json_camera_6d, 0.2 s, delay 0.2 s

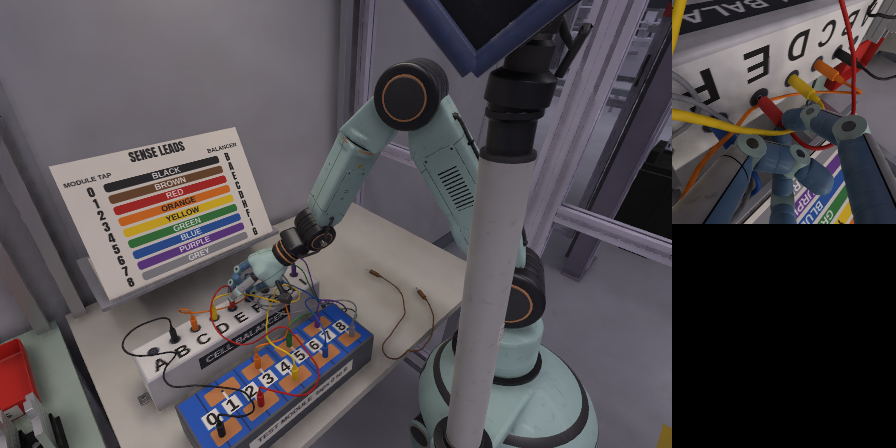R -238 165 841, -77 61 19, -61 -61 -51, 15, tips 0 28 100, 9 2 142, -9 3 143. Base. Camera 742, 3 -84 -54
{"arm": {"position": [-0.238, 0.165, 0.841], "rotation": [0.198, 0.505, -0.840, -0.612, -0.606, -0.509], "gripper": 0.015, "thumb": [0.000, 0.028, 0.100], "index": [0.009, 0.002, 0.142], "middle": [-0.009, 0.003, 0.143]}, "base": [0.000, 0.000, 0.000]}

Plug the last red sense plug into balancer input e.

{"arm": {"position": [-0.239, 0.174, 0.847], "rotation": [0.198, 0.504, -0.841, -0.613, -0.605, -0.507], "gripper": 0.000, "thumb": [0.000, 0.028, 0.100], "index": [-0.006, -0.001, 0.133], "middle": [0.005, -0.002, 0.134]}, "base": [0.000, 0.000, 0.000]}
